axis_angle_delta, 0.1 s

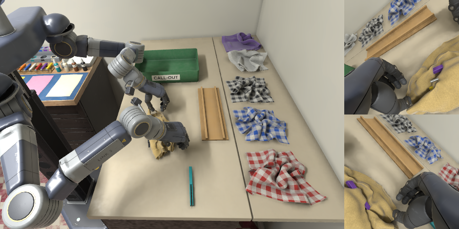R 546 -160 41, -7 14 -99, 90 43 0, 18, tips 15 30 125, 21 64 126, 4 64 126, -13 64 122, -28 66 109. L 474 20 39, -3 0 -100, -99 -17 3, 23, tips 15 -28 124, 21 -66 125, 4 -66 125, -12 -67 122, -28 -69 109. Base. Camera 602 -637 641, -7 71 -70, 100 4 -7

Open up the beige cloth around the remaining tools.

right position: 0.0 0.1 -0.8; rotation: -0.34 -0.08 -0.94 0.1; thumb: 0.0 0.0 0.0; index: 0.0 0.0 0.0; middle: 0.0 0.0 0.0; ring: 0.0 0.0 0.0; little: 0.0 0.0 0.0
left position: 0.0 -0.1 -0.9; rotation: 0.18 -0.79 -0.58 0.1; gripper: 2.4; thumb: 0.0 0.0 0.0; index: 0.0 0.0 0.0; middle: 0.0 0.0 0.0; ring: 0.0 0.0 0.0; little: 0.0 0.0 0.0
